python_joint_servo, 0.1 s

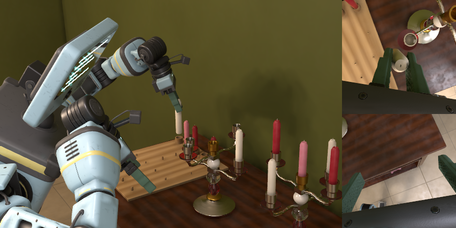R joints 124 45 -42 135 -87 111 -114, 401 -179 355, 54 20 -82, 34 -94 0, 110. L joints 145 67 -83 112 -85 98 44, 492 351 320, 36 0 -93, -3 -100 -1, 20. Torso joints 346. Base. Camera 493 -1256 928, -2 93 -37, 100 0 -4
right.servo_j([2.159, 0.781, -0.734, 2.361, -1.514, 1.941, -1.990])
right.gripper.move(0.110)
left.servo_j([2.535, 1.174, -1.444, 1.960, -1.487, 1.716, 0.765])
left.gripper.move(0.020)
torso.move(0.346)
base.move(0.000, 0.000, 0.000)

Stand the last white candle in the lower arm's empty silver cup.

right.servo_j([2.159, 0.780, -0.734, 2.362, -1.513, 1.941, -1.989])
left.servo_j([2.525, 1.119, -1.445, 1.929, -1.506, 1.706, 0.785])
left.gripper.move(0.012)
